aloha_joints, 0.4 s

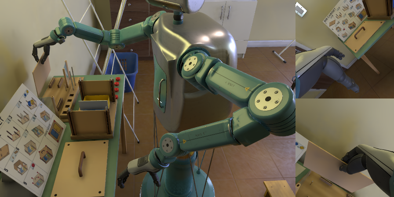R joints 59 40 -30 89 34 -72 36, 660 -323 1040, 26 10 -96, 95 -18 24, 0, tips 15 41 124, 24 54 126, 6 55 125. L joints 49 110 -86 140 26 -23 56, 293 379 894, 0 1 -100, -97 26 0, 96, tips 15 12 123, 21 -106 124, 4 -106 125. Torso joints 311. Base. Camera 376 895 1597, -17 -80 -57, -98 21 -1
[0.861, 1.923, -1.497, 2.443, 0.462, -0.400, 0.980, 1.00, 0.015, 0.012, 0.123, 0.021, -0.106, 0.124, 0.004, -0.106, 0.125, 1.028, 0.696, -0.521, 1.558, 0.597, -1.253, 0.623, 0.00, 0.015, 0.041, 0.124, 0.024, 0.054, 0.126, 0.006, 0.055, 0.125, 0.311, 0.000, 0.000, 0.000]

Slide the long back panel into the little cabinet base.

[0.862, 1.922, -1.498, 2.442, 0.460, -0.401, 0.980, 1.00, 0.015, 0.012, 0.123, 0.021, -0.106, 0.124, 0.004, -0.106, 0.125, 0.956, 0.734, -0.555, 1.956, 0.536, -1.544, 0.860, 0.00, 0.019, 0.062, 0.115, 0.021, 0.043, 0.122, 0.005, 0.045, 0.120, 0.311, 0.000, 0.000, 0.000]
